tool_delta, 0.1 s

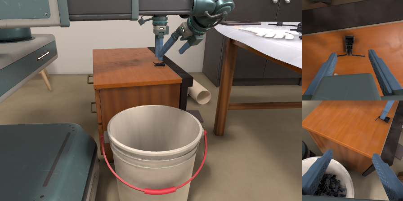R 74 168 791, -42 68 60, 82 0 57, 80. L 38 245 1064, 0 100 -1, 19 -1 -98, 63. Camera 676, 0 41 91, 100 -1 0

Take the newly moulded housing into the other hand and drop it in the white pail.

R500500500 L500493500500500510477
